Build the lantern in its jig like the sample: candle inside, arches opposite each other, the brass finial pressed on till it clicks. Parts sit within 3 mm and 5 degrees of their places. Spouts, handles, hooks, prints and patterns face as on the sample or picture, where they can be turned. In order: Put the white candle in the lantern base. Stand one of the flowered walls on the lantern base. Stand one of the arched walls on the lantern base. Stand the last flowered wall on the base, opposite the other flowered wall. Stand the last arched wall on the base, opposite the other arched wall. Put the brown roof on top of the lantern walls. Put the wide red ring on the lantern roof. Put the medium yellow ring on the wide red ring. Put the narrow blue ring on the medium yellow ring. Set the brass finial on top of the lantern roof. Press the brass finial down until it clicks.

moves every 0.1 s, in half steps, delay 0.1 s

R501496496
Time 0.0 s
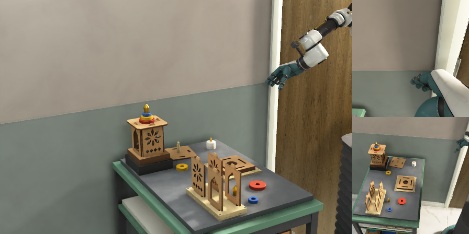C518 R607627744438577483474500597096t515488623i521606624m504606625r487607622l472604602e699555769

Rm500498500
Ri498500500m500481499r500489501l500498501
Ri496500500m500456485r500458494l502476507
Ri495500500m502446462r502437467l506446496
Rm502461457r503451448l507440468
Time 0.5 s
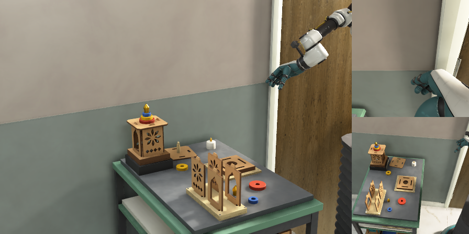C518 R607627744438577483474500597091t515488623i519605624m504582622r487588622l472596606e699555769

Ri498500500m502484471l504464455
Rl501490466
Rm500499494l500501485
Rm500500495r500501495l501500495
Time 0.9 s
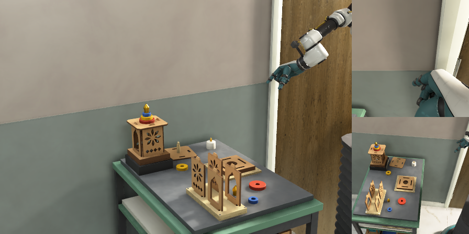C518 R607626744438577483474500597072t515488623i515605624m506544579r490539571l478538566e699555769

R502492497l501501497
R502478497r500500498e501486506
R502460497r500500499e504460498
R502442497501500503500e506440492
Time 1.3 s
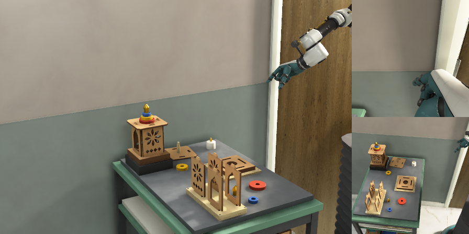C518 R607625744438577483474500597072t515488623i515606624m506544574r490540567l479539560e700555769

R503440495e507442493
R502442497e506446494
R501450496e501446496
R499454497e496446495
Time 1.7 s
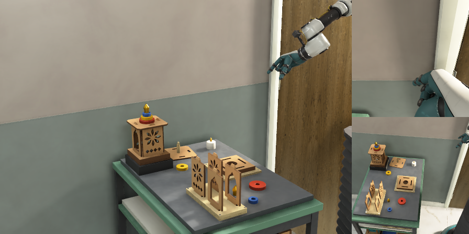C518 R607614744437576484474500597072t515488623i515606624m506544574r490540566l479539559e701542765

R499454497e494444494
R498454496e494444494
R499460494501500498500e490446493
R498472496e484454494
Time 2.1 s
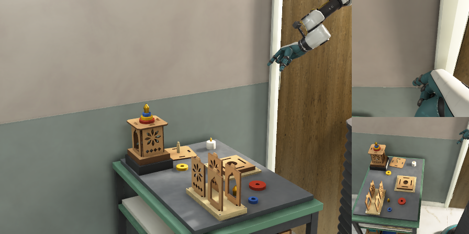C518 R607605744437576484474500597072t515488623i515606624m506544574r490540566l479539559e701530763

R498488496
hold
hold
hold
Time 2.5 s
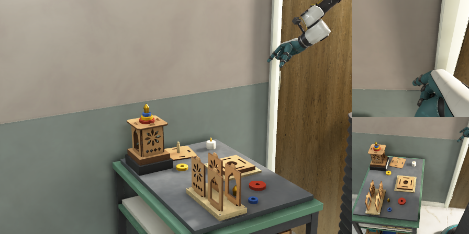C518 R607603744438577484474500597072t515488623i515606624m506544574r490540566l479539559e698523760

hold
hold
B501504500
B504512501
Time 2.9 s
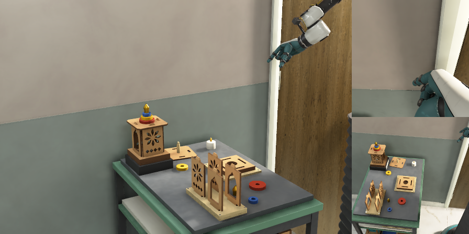C518 R607603744438577484474500597072t515488623i515606624m506544574r490540566l479539559e699523760

R500496493 B507523502
B510534503
B513543503
B516551504
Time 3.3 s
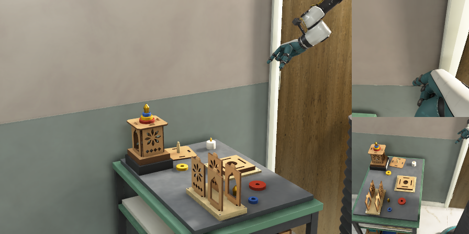C518 R605603735438576483474500597072t515488623i515606624m506544574r490540566l479539559e696522749

B517557505
B519562505
B520564505
B520566505
